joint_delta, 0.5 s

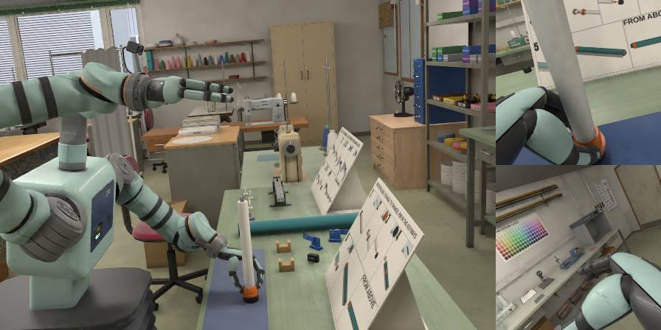R joints 53 146 -9 126 94 -52 169, 442 -326 540, 90 38 -21, 39 -92 3, 81, tips 13 -10 103, 18 89 104, 3 90 105. L joints 42 23 -50 124 35 -106 127, 456 -17 40, 21 -49 -84, -96 -25 -9, 28, tips 13 -17 104, 17 -59 105, 3 -57 105. Torso joints 201. Base. Camera 505 -1191 599, -2 98 -21, 100 1 -8

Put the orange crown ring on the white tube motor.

L495506504509502499498510t500507500i500493500m500492500 B500500500
